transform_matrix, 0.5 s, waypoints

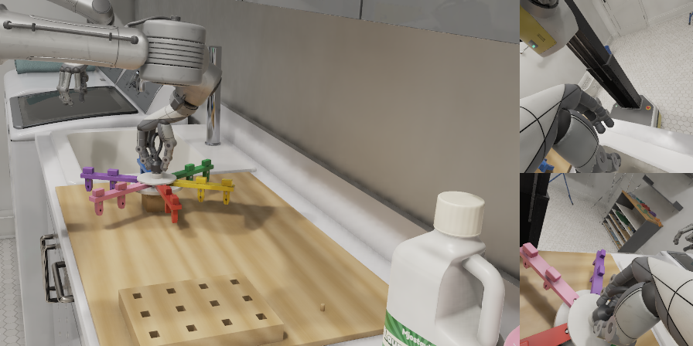R 544 31 117, 1 -1 -100, -63 78 -1, 19, tips 15 30 134, 25 65 135, 6 67 135, -11 61 132. L 444 486 186, 0 0 -100, 73 69 0, 38, tips 14 -23 134, 26 -77 136, 7 -77 136, -11 -43 71. Base. Camera 146 -1330 541, 42 86 -30, 90 -42 4
right matrix: -0.777 -0.629 0.007 0.544 -0.629 0.777 -0.014 0.031 0.004 -0.015 -1.000 0.117; gripper: 0.019; thumb: 0.015 0.030 0.134; index: 0.025 0.065 0.135; middle: 0.006 0.067 0.135; ring: -0.011 0.061 0.132
left matrix: -0.685 0.728 -0.002 0.444 0.728 0.685 -0.002 0.486 0.000 -0.003 -1.000 0.186; gripper: 0.038; thumb: 0.014 -0.023 0.134; index: 0.026 -0.077 0.136; middle: 0.007 -0.077 0.136; ring: -0.011 -0.043 0.071
base: 0.000 0.000 0.000

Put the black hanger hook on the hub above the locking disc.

right matrix: -0.993 0.115 0.000 0.545 0.115 0.993 -0.006 0.033 -0.001 -0.006 -1.000 0.116; gripper: 0.004; thumb: 0.013 0.047 0.129; index: 0.024 0.058 0.133; middle: 0.006 0.061 0.133
left matrix: -0.685 0.728 -0.002 0.444 0.728 0.685 -0.001 0.486 0.001 -0.002 -1.000 0.186; middle: 0.007 -0.077 0.135
